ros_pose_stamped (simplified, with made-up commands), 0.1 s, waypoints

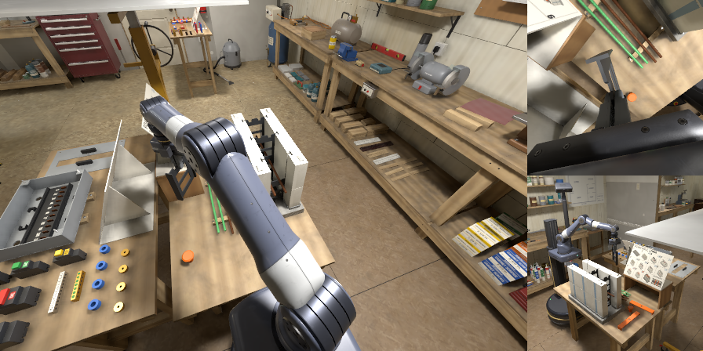R 646 227 381, 1 0 -100, -51 -86 -1, 4. Base. Head -20 47. Camera 17 127 920, 64 -24 -73, -35 -94 0
pose: {position: {x: 0.6461, y: 0.2275, z: 0.3809}, orientation: {x: -0.964, y: 0.267, z: -0.004, w: 0.002}}
gripper: {position: 0.0035}
base: {forward: 0.0000, left: 0.0000, turn_left: 0.000}
head: {pan: -0.356, tilt: 0.819}

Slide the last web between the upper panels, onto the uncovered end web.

pose: {position: {x: 0.6334, y: 0.1146, z: 0.4706}, orientation: {x: -0.892, y: 0.452, z: -0.003, w: 0.001}}
gripper: {position: 0.0000}
base: {forward: 0.0002, left: 0.0006, turn_left: -0.001}
